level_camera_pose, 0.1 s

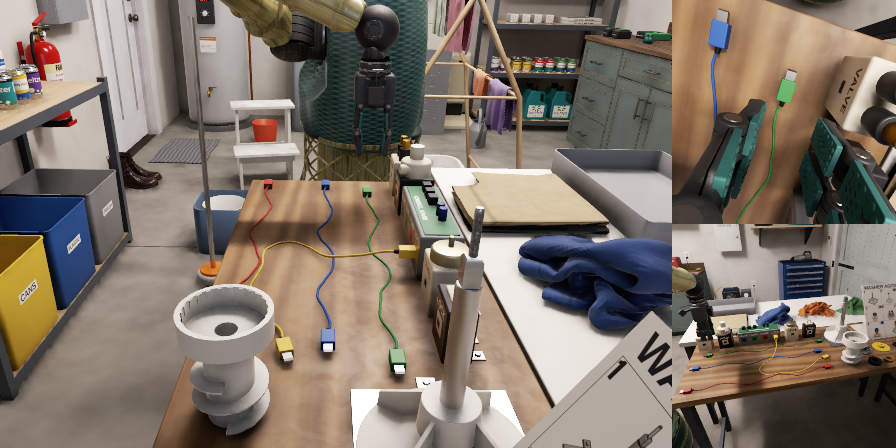R 82 319 1081, 0 100 -1, 100 0 1, 40. Base. Camera 1242, 1 42 91, 100 -2 0
R521580520500600499600500501040 B500500500

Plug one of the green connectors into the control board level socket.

R521580522501600499600499501040
